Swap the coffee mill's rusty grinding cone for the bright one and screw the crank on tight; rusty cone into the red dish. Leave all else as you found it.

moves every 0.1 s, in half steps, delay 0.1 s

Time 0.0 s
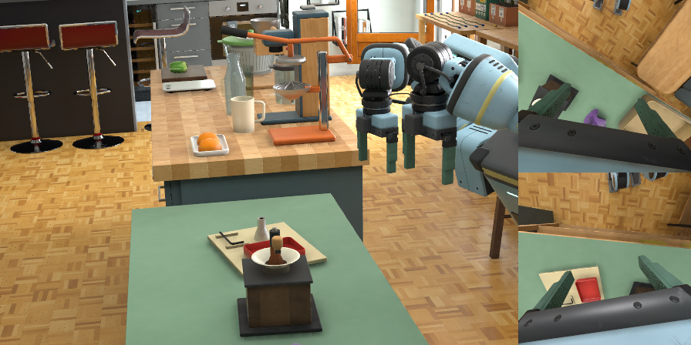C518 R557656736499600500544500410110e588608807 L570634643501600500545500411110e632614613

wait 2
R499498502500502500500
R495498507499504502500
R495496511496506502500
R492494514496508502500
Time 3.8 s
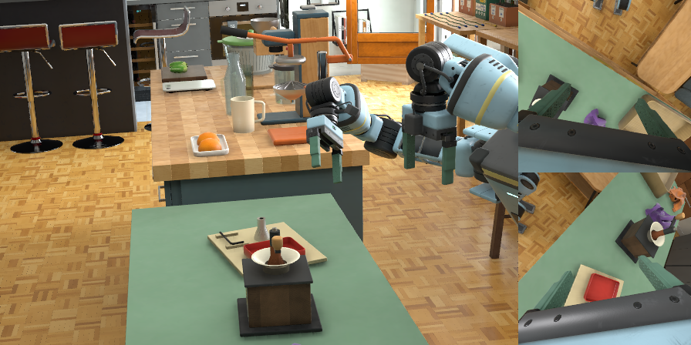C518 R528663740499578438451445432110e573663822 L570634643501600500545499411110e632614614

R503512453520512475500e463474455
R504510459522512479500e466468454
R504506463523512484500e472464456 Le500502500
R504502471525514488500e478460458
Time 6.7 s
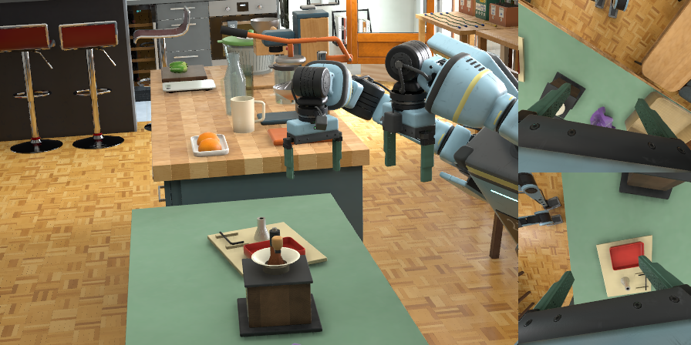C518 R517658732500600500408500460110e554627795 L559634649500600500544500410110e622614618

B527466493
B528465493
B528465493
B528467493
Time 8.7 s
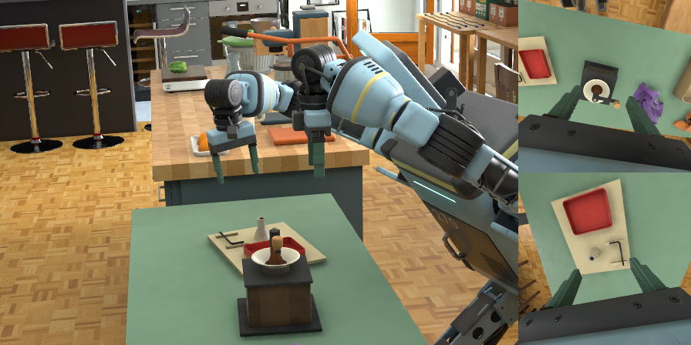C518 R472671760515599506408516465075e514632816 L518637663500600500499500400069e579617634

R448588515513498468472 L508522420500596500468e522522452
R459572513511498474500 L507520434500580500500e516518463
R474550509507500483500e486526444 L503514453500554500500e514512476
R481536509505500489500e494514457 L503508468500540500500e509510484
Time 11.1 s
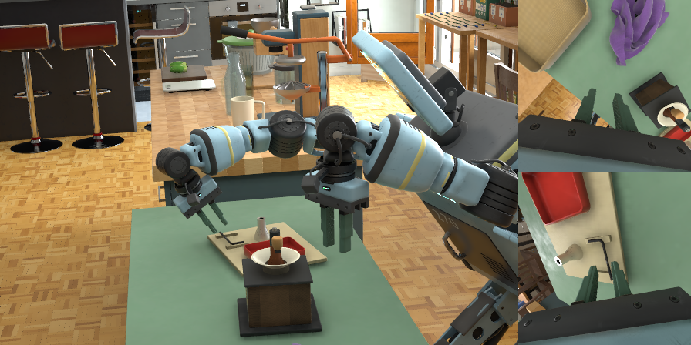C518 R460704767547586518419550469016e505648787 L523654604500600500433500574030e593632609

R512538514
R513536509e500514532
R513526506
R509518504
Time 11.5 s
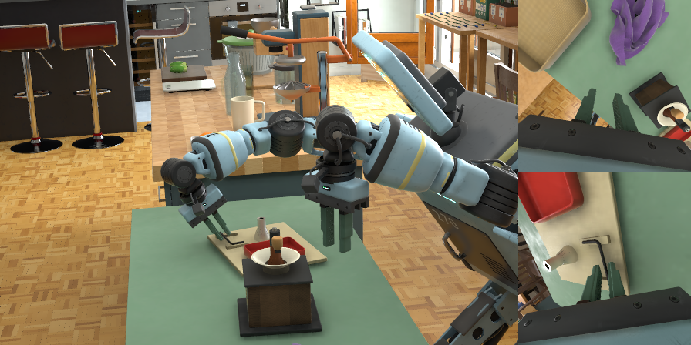C518 R463712770547586518419550469012e504650795 L523654604500600500433500574030e593632609

R505508503 L500500500
hold
R503506500
hold
hold
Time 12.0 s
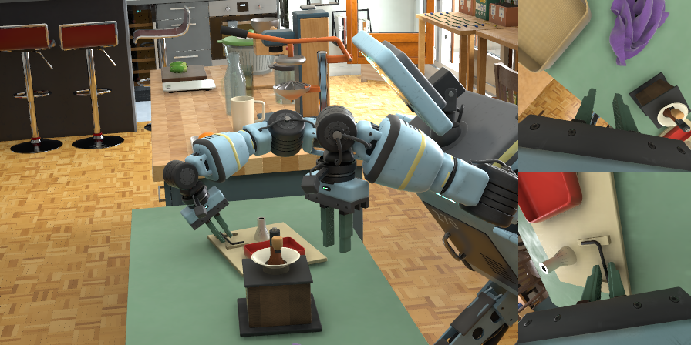C518 R464712770546587518419550469012e505650796 L523654604500600500433500574030e593632609

R502504501
R500502500501500498487
hold
hold
hold
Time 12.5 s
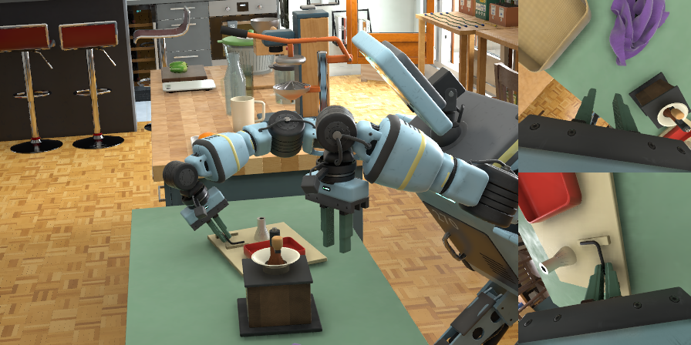C518 R464712770547586518419550470004e505650795 L523654604500600500433500574030e593632609

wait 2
R500480500
R502458497497498500500
R505438479489496502500
R511430456479492502500
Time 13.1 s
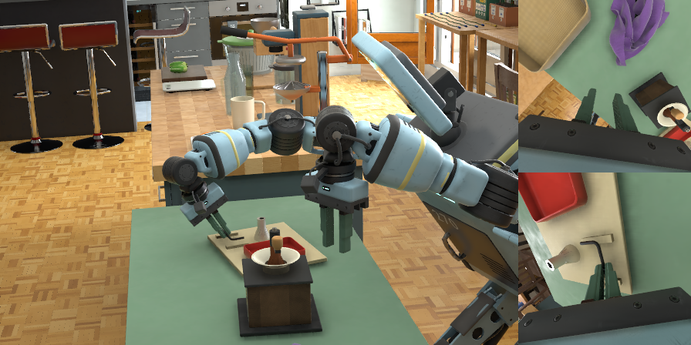C518 R464708769547587518419550469004e505648796 L523654604500600500433500574030e593632609

R517434424464484506500
R524442397450478509500e510466514
R526446384445476512500e510472514
R525446381444476517500e507482515
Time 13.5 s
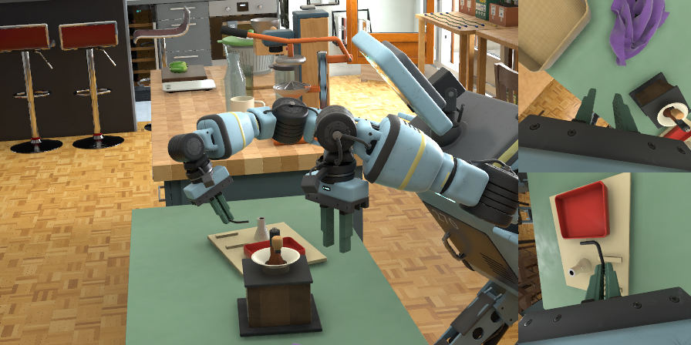C518 R468692751540591496423532445004e507639799 L523654604500600500433500574030e593632609

R525446381446476521500e506486512
R525444381447476524500e504490508
R525442381447476526500e503490502
R522442381449476530500e502494497
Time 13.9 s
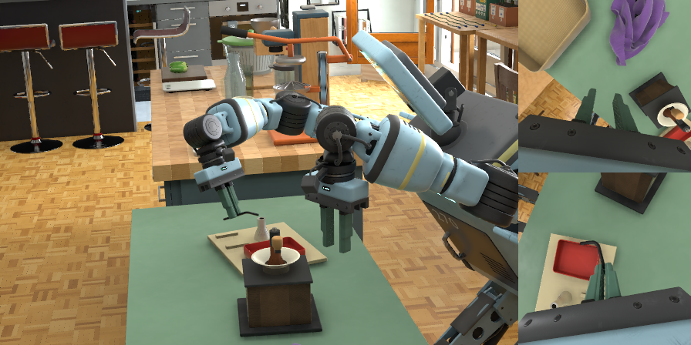C518 R473682728530590470431498427004e508637801 L523654604500600500433500574030e593632609

R522442381451478534500e500496490
R522442381453480535500e500494486
R522440381454482541500
R524440382456482545500
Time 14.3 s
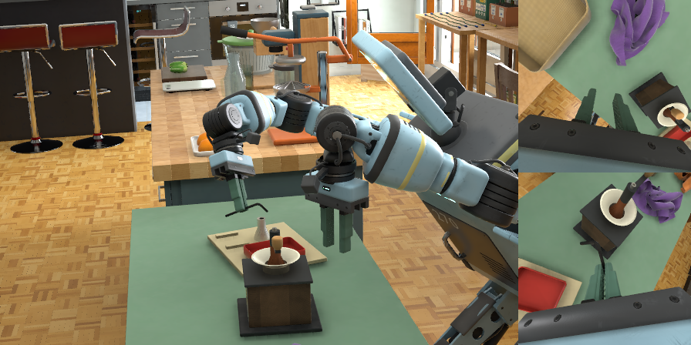C518 R477668702516580443450456425004e509635798 L523654604500600500433500574030e593632609

R523440384458484546500
R522442386461488546500e501490457
R519454401466490542500e504486459
R516472421475494536500
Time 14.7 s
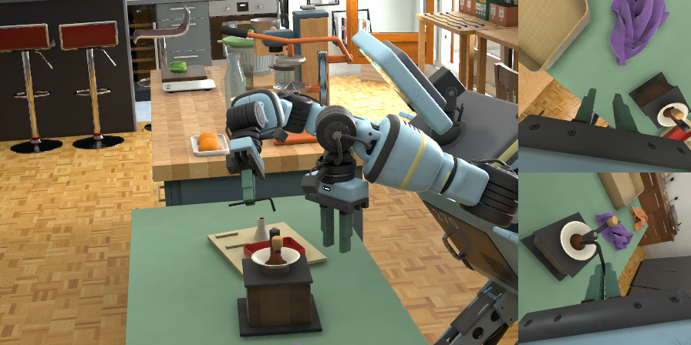C518 R483655677500562421479423440004e509634791 L523654604500600500433500574030e593632609

R507498456485498521500
R502518484
R497518500
hold
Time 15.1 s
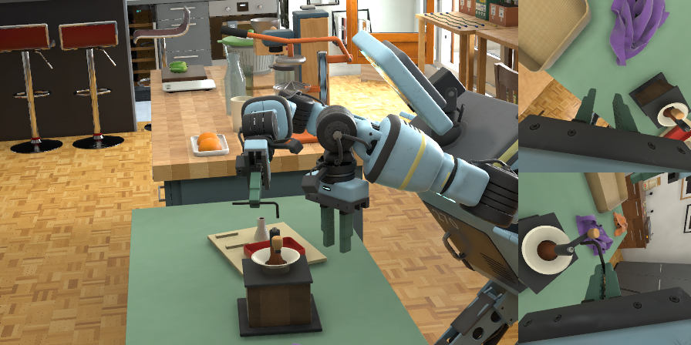C518 R485653666492551414495414449004e509633787 L523654604500600500433500574030e593632609

hold
hold
R496508502
R492514504
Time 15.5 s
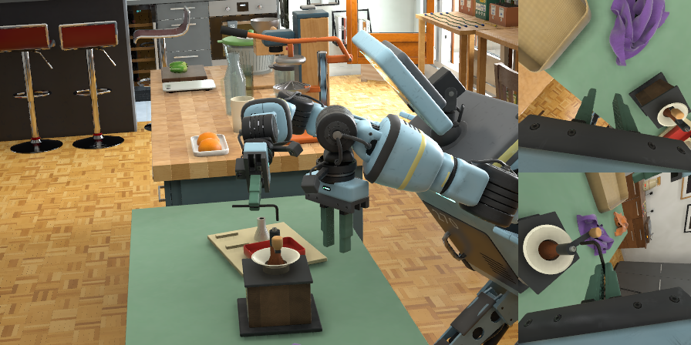C518 R485654666492551414495414449004e509634787 L523654604500600500433500574030e593632609

R491520506
R494520505499500502500
R498518503
R500510500
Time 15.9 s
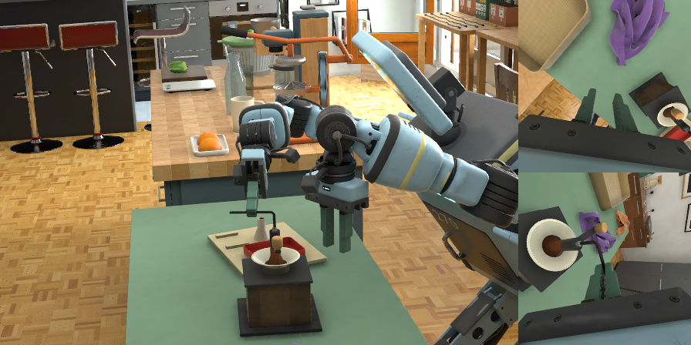C518 R483658667492551414495414450004e508636788 L523654604500600500433500574030e593632609

R500506500
hold
hold
R501508498
R501510496502498501500
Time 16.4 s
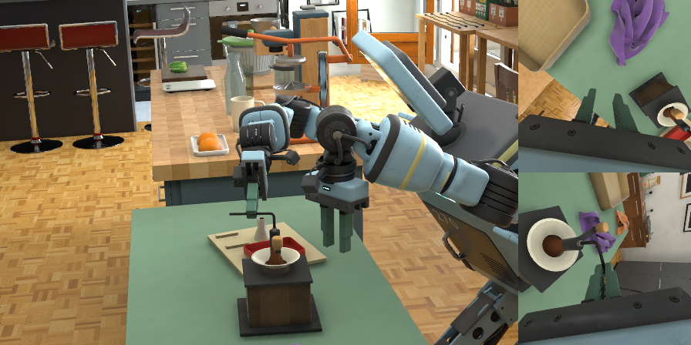C518 R483659667492550414495413450004e508637789 L523654604500600500433500574030e593632609

R502510494502490501500
R501508491503482500500
R502508490503478500500
R502508490502478501500
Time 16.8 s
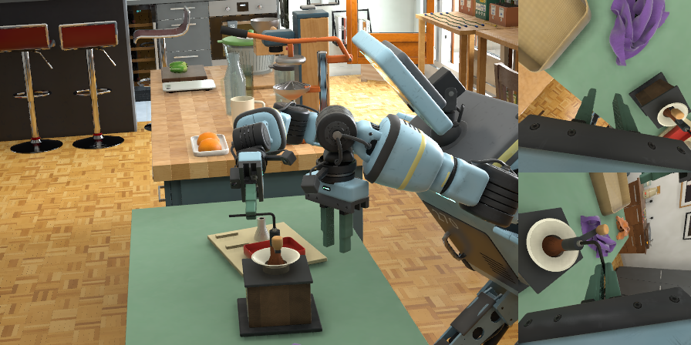C518 R483659666500550414499414450004e506641787 L523654604500600500433500574030e593632609

R504502491499478502500
R504502491500478500500
R504504491500476500500
R505502489500474500500
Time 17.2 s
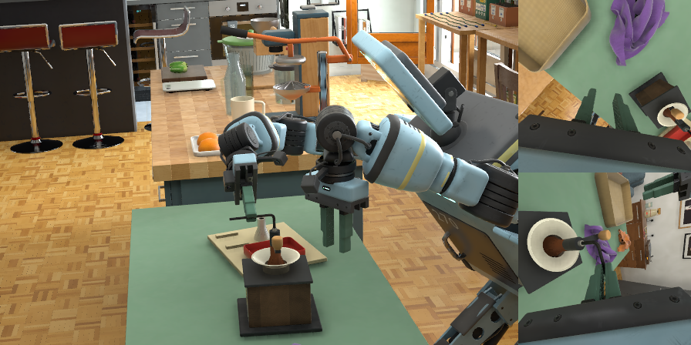C518 R483660664515550415508413451004e505648779 L523654604500600500433500574030e593632609

R505502486502472501500
R505502486502468501500
R506502487500470500500
R505502489497476500500
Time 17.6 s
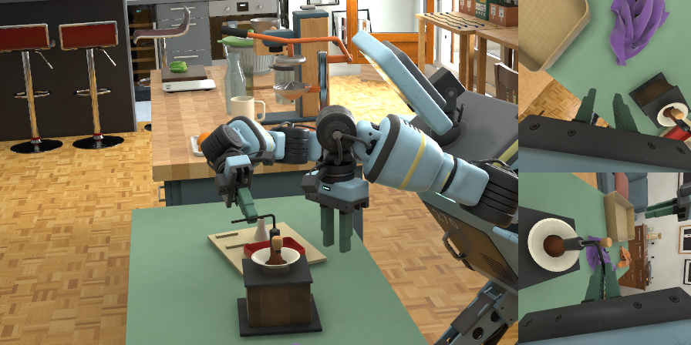C518 R484660662532551420518414452004e507651770 L523654604500600500433500574030e593632609

R503502495499486502500
R501502498
hold
hold
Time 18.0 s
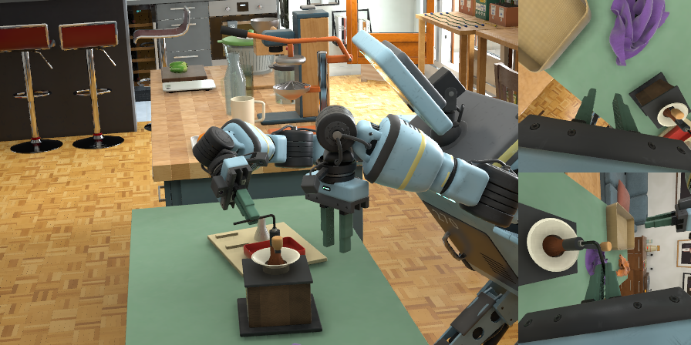C518 R485660661539550423522414455004e509651762 L523654604500600500433500574030e593632609

R499500502500506500500
R498498503500512500500e489492529 L498500503500502500500
R498492503 L491500520500506500500
R499484504501504498500 L480502542500510500500
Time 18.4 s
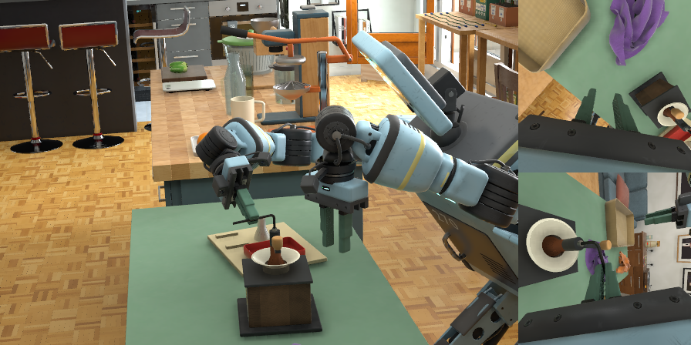C518 R484660661535550421520414454004e508651765 L522654605500600500434500575030e592632609

R497482515509502494500 L468504570500518500500
R490490535516504487500 L459504593500524500500e464492531
R481516569532510476500 L455504603500526500500e458490539
R473540601547516465500 L454504604500526500500e452492547
